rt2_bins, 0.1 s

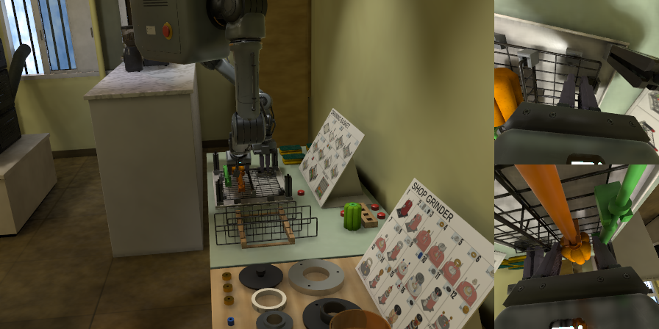R 292 121 64, 39 54 -75, -81 59 0, 58. L 423 102 36, -1 0 -100, 81 -59 0, 12. Base. Camera -872 -1286 742, 61 71 -34, 75 -66 -4

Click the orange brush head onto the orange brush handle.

0 128 128 128 128 128 128 71 128 128 131 128 128 128 221 128 128 128
